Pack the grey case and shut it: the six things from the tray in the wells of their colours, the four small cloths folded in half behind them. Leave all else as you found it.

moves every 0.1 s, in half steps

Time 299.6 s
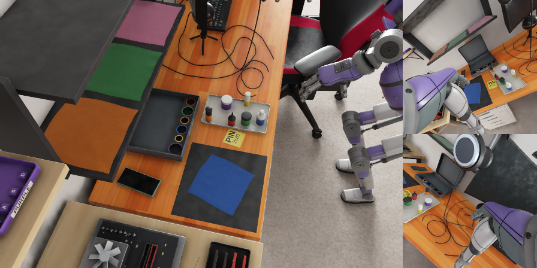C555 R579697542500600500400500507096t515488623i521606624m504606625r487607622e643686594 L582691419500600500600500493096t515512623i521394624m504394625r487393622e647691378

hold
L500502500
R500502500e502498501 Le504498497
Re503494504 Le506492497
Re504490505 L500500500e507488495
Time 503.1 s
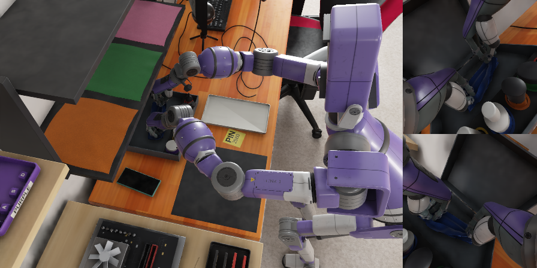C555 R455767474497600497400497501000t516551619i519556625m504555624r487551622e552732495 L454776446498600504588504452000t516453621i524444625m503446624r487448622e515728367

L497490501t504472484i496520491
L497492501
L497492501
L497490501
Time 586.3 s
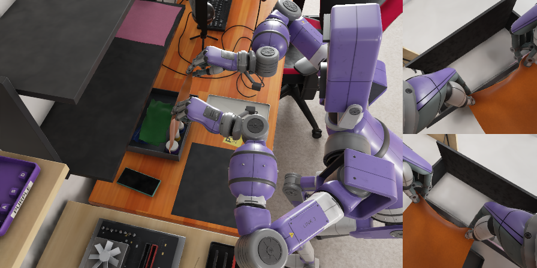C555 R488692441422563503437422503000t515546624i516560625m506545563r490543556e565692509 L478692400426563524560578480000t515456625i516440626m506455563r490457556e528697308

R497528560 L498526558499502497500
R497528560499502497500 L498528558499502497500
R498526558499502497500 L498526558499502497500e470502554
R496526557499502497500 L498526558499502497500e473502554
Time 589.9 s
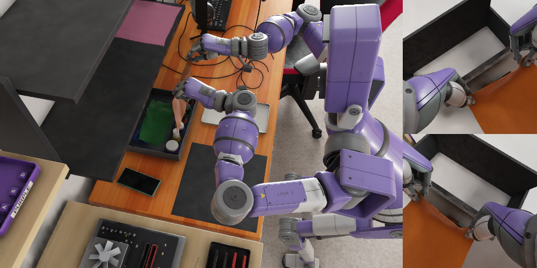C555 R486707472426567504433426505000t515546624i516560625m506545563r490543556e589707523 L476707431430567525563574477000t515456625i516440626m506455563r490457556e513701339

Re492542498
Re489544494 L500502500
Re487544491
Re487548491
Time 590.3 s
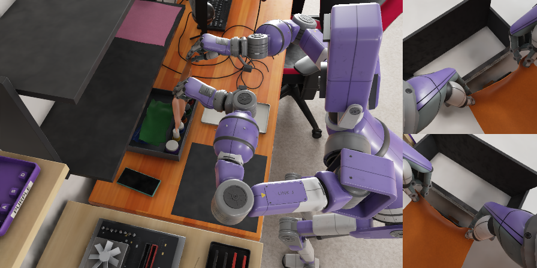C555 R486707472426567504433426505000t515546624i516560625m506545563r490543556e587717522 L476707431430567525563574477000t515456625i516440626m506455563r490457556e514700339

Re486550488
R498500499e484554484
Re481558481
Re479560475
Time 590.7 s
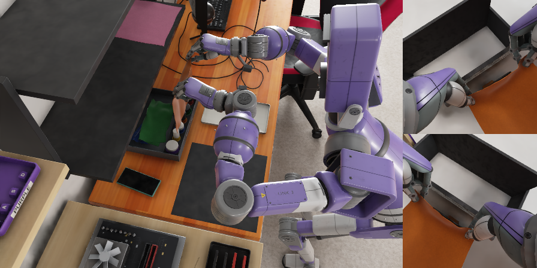C555 R486707472426567504433426505000t515546624i516560625m506545563r490543556e584728519 L476707431430567525563574477000t515456625i516440626m506455563r490457556e514701339

Re476564469
Re477560467
hold
hold
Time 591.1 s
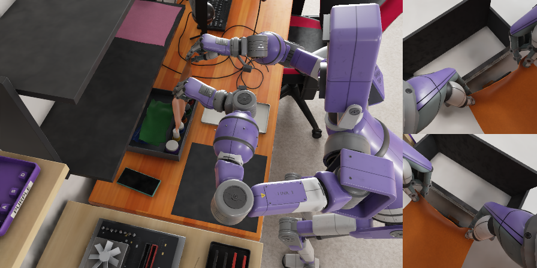C555 R485707472426567504433426505000t515546624i516560625m506545563r490543556e579739513 L476707431430567525563574477000t515456625i516440626m506455563r490457556e514701339

hold
hold
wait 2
R490504501e495508493 L490504501
R480508503 L480508503
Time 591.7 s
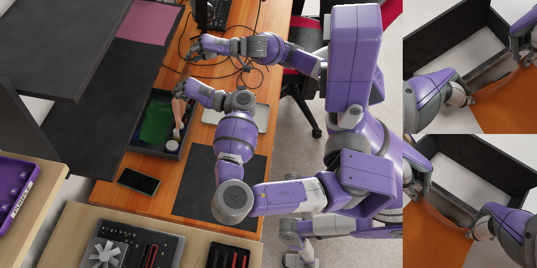C555 R484708472426567504433426505000t515546624i516560625m506545563r490543556e579739512 L475707432430567525563574477000t515456625i516440626m506455563r490457556e514701339

R475510504 L475510504
R475510504501500498500 L475510504499500497500
R476510503499500497500 L476508503
R478510502 L477508504
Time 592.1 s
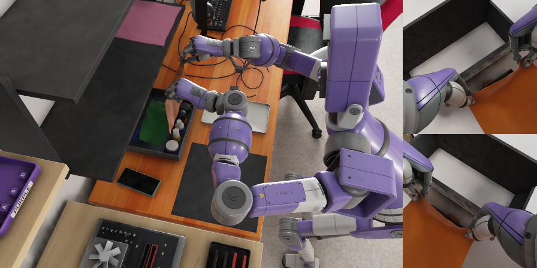C555 R479710473427568504432427505000t515546624i516560625m506545563r490543556e576740511 L470709432431568525564573477000t515456625i516440626m506455563r490457556e513702339

R479514505 L479516505
R481520506501500498500 L482522504498500499500
R482526504 L482526504
R483526502 L482524504501500498500e499506502
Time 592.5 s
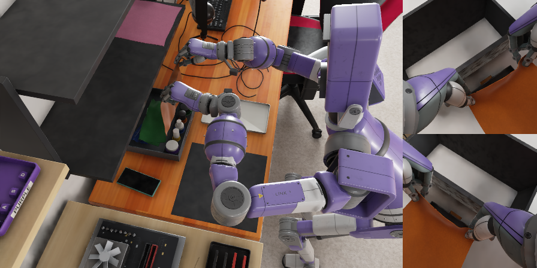C555 R475715474428569504431427504000t515546624i516560625m506545563r490543556e576742509 L465714434432569524565573477000t515456625i516440626m506455563r490457556e513705340

R485524503498500499500 L483524502
R484526505499500497500 L485524503
R486524504 L487524502498500499500
R489524503 L489526503
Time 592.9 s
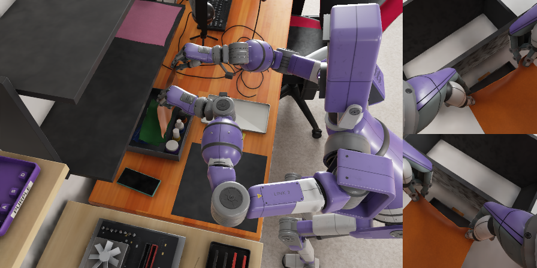C555 R472720475428570504431428505000t515546624i516560625m506545563r490543556e576744508 L462720434432569524565572476000t515456625i516440626m506455563r490457556e513707340

R493524501 L492526502499500497500
R493526501501500498500 L492526502
R492526502499500497500 L493524501
R492524502499500497500 L493524501
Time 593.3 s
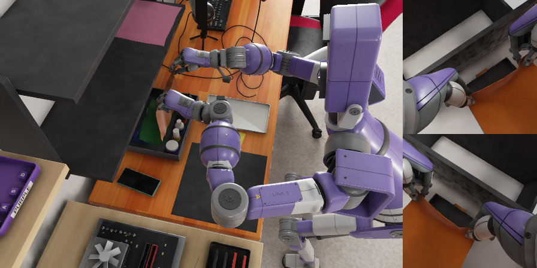C555 R470726475429571504430429505000t515546624i516560625m506545563r490543556e577746508 L461725434433570524566571476000t515456625i516440626m506455563r490457556e513710341

R493520501 L493520501499500497500
R495514502501500498500 L495514502e500498500
R495512502499500497500 L495510502499500497500
R495512502 L495510502
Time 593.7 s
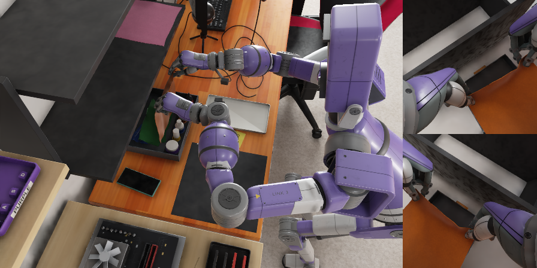C555 R469729475430572503428430505000t515546624i516560625m506545563r490543556e577747507 L459729435434572523568570476000t515456625i516440626m506455563r490457556e513711341

R493510501499500497500 L492512502499500497500
R489508503 L489510503
R486508504501500498500 L486508504499500497500
R485510503501500498500 L486510504
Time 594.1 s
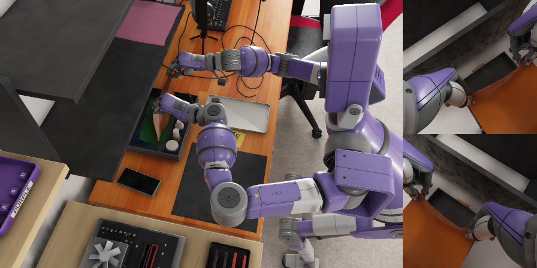C555 R466731476432573504427431505000t515546624i516560625m506545563r490543556e576747506 L457731436436573523569568476000t515456625i516440626m506455563r490457556e513712342

R483512502499500497500 L483512502
R479514505 L480514503499500497500
R477514504501500498500 L477514504
R477514505501500498500 L477514505499500497500
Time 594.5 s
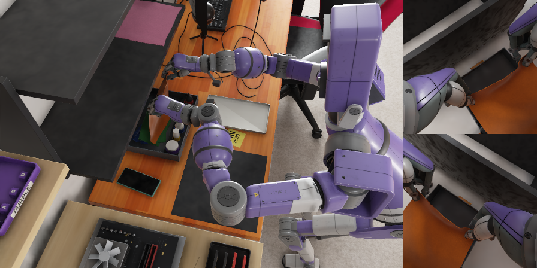C555 R462734477433574504426433505000t515546624i516560625m506545563r490543556e574747505 L452734436437574522570567475000t515456625i516440626m506455563r490457556e512714344

R476516507500500496500 L474518506499500497500
R474520506499500493500 L474520506498500495500e498498512
R472520505499500493500 L472520505497500494500
R472520505499500493500 L472518505498500495500
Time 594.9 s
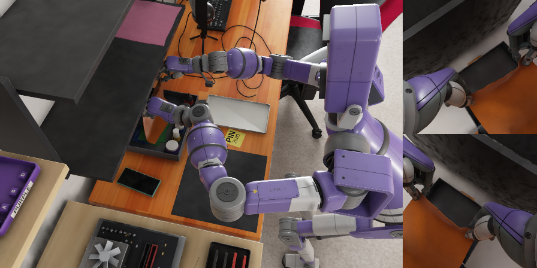C555 R456739478437577503423436505000t515546624i516560625m506545563r490543556e570746503 L446738438440577521573564474000t515456625i516440626m506455563r490457556e512714347

R472520505498500495500 L474522506498500495500
R472524505498500495500 L472524505497500494500
R471524507501502494500 L471522507498500492500
R471522507501500494500 L471522507498500495500
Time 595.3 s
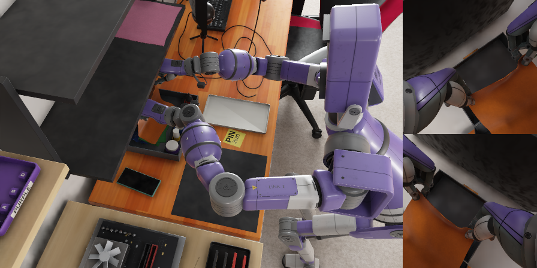C555 R450744480440580503420440505000t515546624i516560625m506545563r490543556e566745500 L440743439444580520576559473000t515456625i516440626m506455563r490457556e512715351

R474522506499500493500 L474522506498500495500
R478520506499500493500 L478522506498500495500
R480522503499500493500 L479520505498500495500e500496516
R482518504501500494500 L482518504498500495500
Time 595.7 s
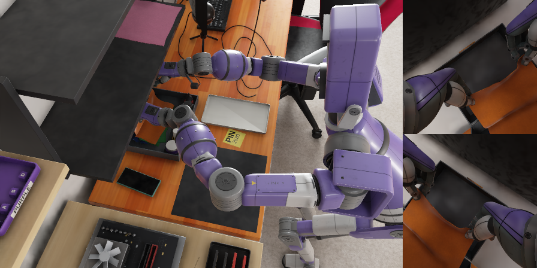C555 R445749481445583503417445505000t515546624i516560625m506545563r490543556e562743498 L436748440447583519578556472000t515456625i516440626m506455563r490457556e512716355

R489512503 L488510500498500495500
hold
R500500500 L500500500
hold
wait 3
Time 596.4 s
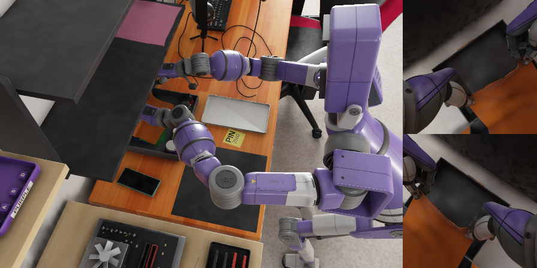C555 R444749481445584503416445505000t515546624i516560625m506545563r490543556e560743497 L435749440449584518579554472000t515456625i516440626m506455563r490457556e512716356

R498506499498500499500 L497506501
R497514501499500497500 L495510502
R497518501 L492514502499500497500
R497514501499500497500 L495514502
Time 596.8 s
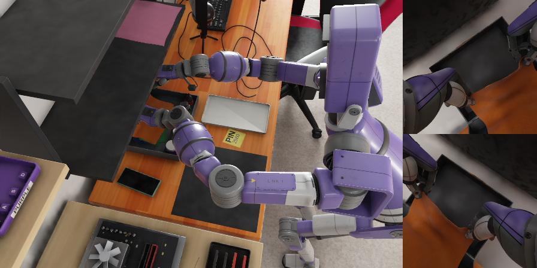C555 R444752481447585503416447505000t515546624i516560625m506545563r490543556e560743497 L433751441450585518580553472000t515456625i516440626m506455563r490457556e512717358

R505510498 L503510499499500497500
R513504498500500496500 L508504498497500496500
R517502498500500496500 L511500497498500495500
R516502495500500496500 L513502498498500495500
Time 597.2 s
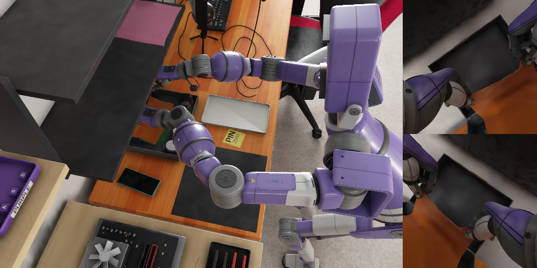C555 R446753481449586503414449506000t515546624i516560625m506545563r490543556e561743498 L435753440452586517581551471000t515456625i516440626m506455563r490457556e512717357

R519508494499500493500 L514506496498500495500
R521512495499500493500 L516512495498500495500
R523512496499500493500 L518514496497500494500
R523514496499500493500 L520514497497500494500
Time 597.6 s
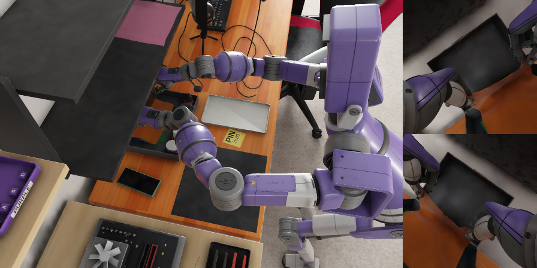C555 R451756480453588502412453506000t515546624i516560625m506545563r490543556e564744499 L439755439456588515583547470000t515456625i516440626m506455563r490457556e512717356

R519518494499500490500 L517516498498500492500
R518522496500500488500 L515522497497500489500
R516522495500500488500 L512524495495500488500
R516524495500500488500 L511524497495500488500e501496503
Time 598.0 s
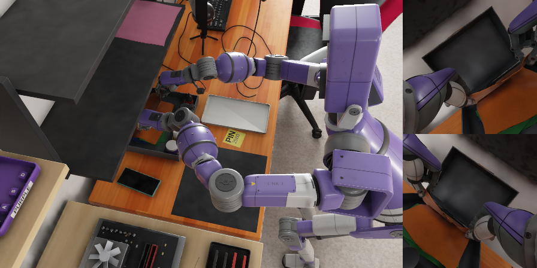C555 R455761478461592502408461506000t515546624i516560625m506545563r490543556e565744501 L443760438463592513587539469000t515456625i516440626m506455563r490457556e512718355

R514524496500500488500 L510524499497500489500e500496504
R510526499499500490500 L506524501498500492500
R508528498500500491500 L504528500498500492500
R507526499500500491500 L504526500498500492500
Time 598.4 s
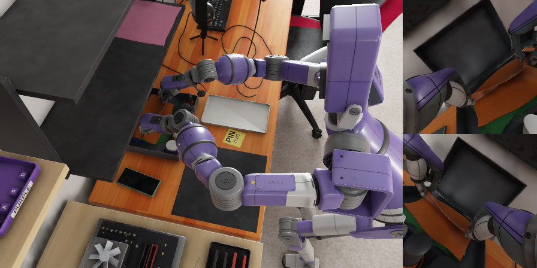C555 R458766478468595502406468506000t515546624i516560625m506545563r490543556e566745500 L444766438469595511589533468000t515456625i516440626m506455563r490457556e512718356

R505514498 L503514499498500495500
R501504498
R500500500
hold
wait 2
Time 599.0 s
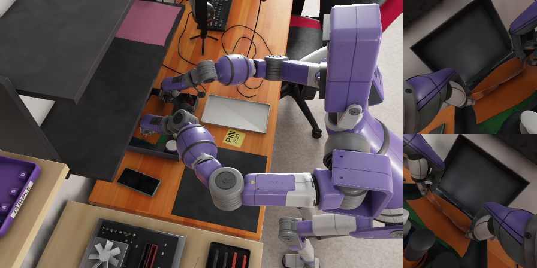C555 R458768478469595502405469506000t515546624i516560625m506545563r490543556e566745500 L445767438471595510590531468000t515456625i516441626m506455563r490457556e512719357

R503500499499500497500 L503502499499500497500
R508502498500500496500 L505502498
R511502497500500496500 L505502498497500496500
R510502499500500496500t501508497 L505502498497500496500i501509497
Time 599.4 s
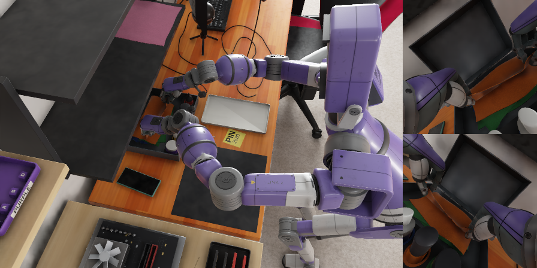C555 R460768477472596501404472506000t515546624i516560625m506545563r490543556e566745501 L446767438473596509590528468000t515456625i516441626m506455563r490457556e512718357

R505500498t501501499i501496498m500500502r500499502 L504500500499500497500t500497498i500505498m500500502r500501502
R503500499t500489500i500502499m500499506r500499505 Lt500509500i500498499m500501503r500501505
Rt500482500i499507500m500497508r500497509 Lt500517500i500493500m500501509r500501507
R500500500499500497500t500481500i499508501m500499508 L500500500499500497500t500518500i499491501m500501506r500500507
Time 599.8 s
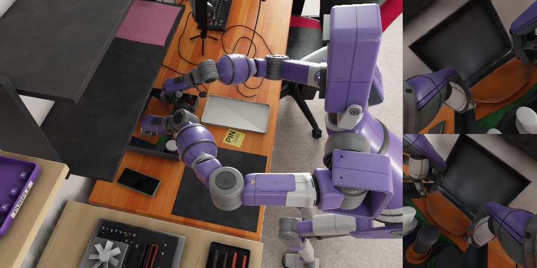C555 R461768477473596501404473506004t515534624i516564625m506543569r490541563e566745501 L446767438474596509591528468005t515466625i516437625m506456569r490458561e512718357

Rt500488500r500499505 Lt500511500m500500503r500501505
Ri500502500m500501503r500500502 Lm500500502r500501504
Rm500500502 Lm500500502
Rm500500502
Lm500500502
Lm500500502
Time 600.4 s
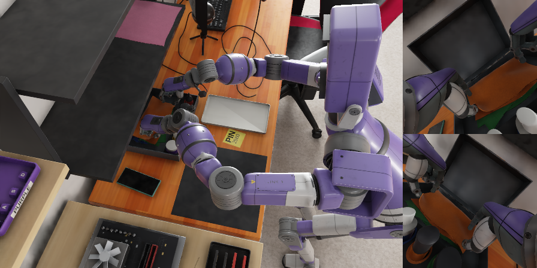C555 R461768477474596501404474506015t515526624i515568625m506543574r490540566e566745501 L446767438475596509591527468015t515474625i515432626m506456572r490459566e512718357

R500496500 L503496499
R503492499 L505492498
R504490500 L505490498
R504490500 L505490498
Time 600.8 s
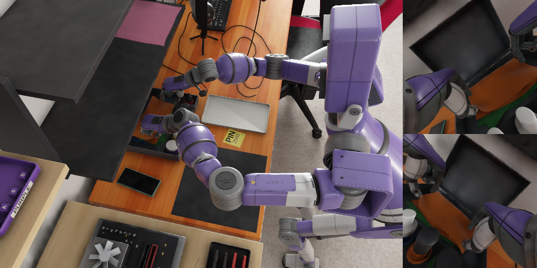C555 R461767477474596501404474506015t515526624i515568625m506544574r490540566e566744501 L447766437475596509591527468015t515474625i515432626m506456574r490459566e512717356

R503490499 L504490500
R503490499 L504490500
hold
hold
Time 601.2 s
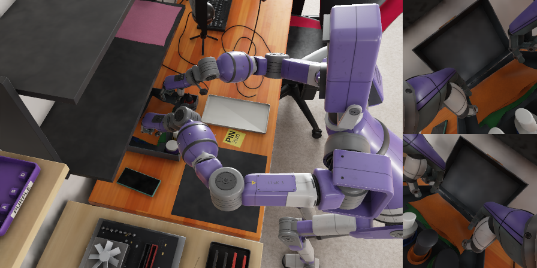C555 R462765477474596501404474506015t515526624i515568625m506544574r490540566e566743502 L448764437475596509591527468015t515474625i515432626m506456574r490459566e512717355

hold
R504482500 L508484498
R508466498500500504500 L515468497503500504500
R511458497501500507500 L518460496503500506500e499478481
